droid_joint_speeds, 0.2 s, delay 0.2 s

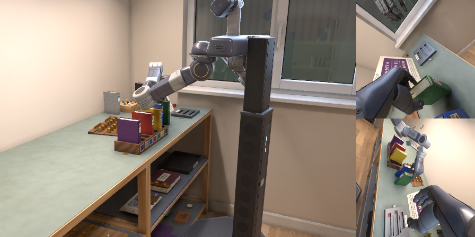R joints 80 64 -51 110 98 -98 -39, 386 -297 264, 14 0 -99, 46 88 7, 42, tips 15 18 124, 21 75 125, 4 75 125, -12 76 122, -28 78 109. L joints 22 62 -71 93 65 -70 -21, 481 -39 145, 17 4 -98, -19 98 0, 26, tips 15 -18 124, 15 -76 126, 7 -44 74, -10 -40 66, -22 -39 60. Torso joints 625. Base. Camera -614 1542 590, 50 -82 -28, -85 -53 2

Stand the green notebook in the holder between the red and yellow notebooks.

[0.00, 0.00, 0.00, 0.00, 0.00, 0.00, 0.00, 0.56, 0.000, 0.000, 0.000, 0.000, 0.000, 0.000, 0.000, 0.000, 0.000, 0.000, 0.000, 0.000, 0.000, 0.000, 0.000, 0.00, 0.00, 0.00, 0.00, 0.00, 0.00, 0.00, 0.92, 0.005, -0.053, 0.000, 0.005, 0.055, 0.000, 0.000, 0.000, 0.000, 0.000, 0.000, 0.000, 0.000, 0.000, 0.000, 0.000, 0.000, 0.000, 0.00]
